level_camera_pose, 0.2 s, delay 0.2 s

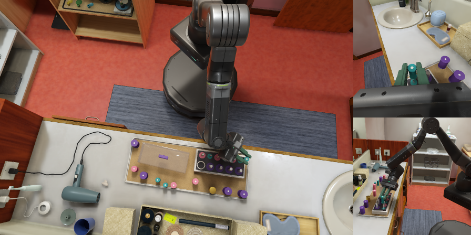R 280 938 90, 73 53 -43, -50 0 -86, 19. Camera 1073, 0 96 27, 100 0 0
R570734273573553457450500414019

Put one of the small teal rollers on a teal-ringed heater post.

R570738273573553457450500414015
